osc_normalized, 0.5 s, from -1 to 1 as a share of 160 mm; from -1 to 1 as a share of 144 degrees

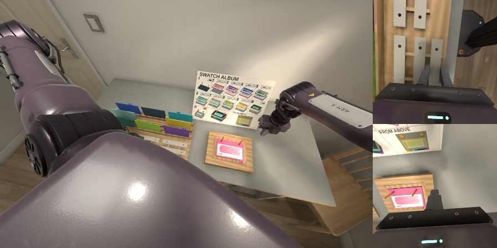R 595 -58 153, 1 0 -100, 45 -89 0, 0. L 157 412 28, 11 -23 -97, -89 -45 0, 26. Base. Head 39 58. Camera 109 46 753, 41 33 -85, 62 -78 0

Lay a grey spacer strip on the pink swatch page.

[0.000, 0.000, 0.000, 0.000, 0.000, 0.000, 1.00, 0.012, -0.024, 0.151, 0.000, 0.000, 0.000, 1.00, 0.000, 0.000, 0.000, 0.000, 0.000]
